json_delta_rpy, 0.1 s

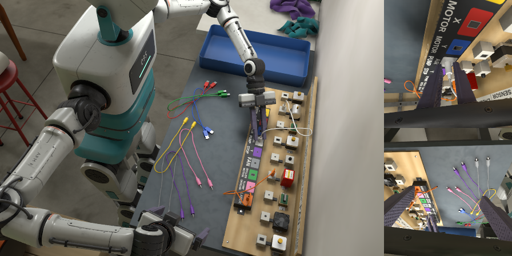R 373 -378 211, 12 56 -82, -98 21 0, 128. L 544 76 59, 28 -65 -71, 91 40 0, 21. Base. Camera 485 -725 1124, -15 58 -80, 97 26 1

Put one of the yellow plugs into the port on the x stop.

{"left": {"position": {"x": -1.8, "y": 4.3, "z": 16.0}, "rotation": {"roll": 0.5, "pitch": 0.1, "yaw": -1.5}}}
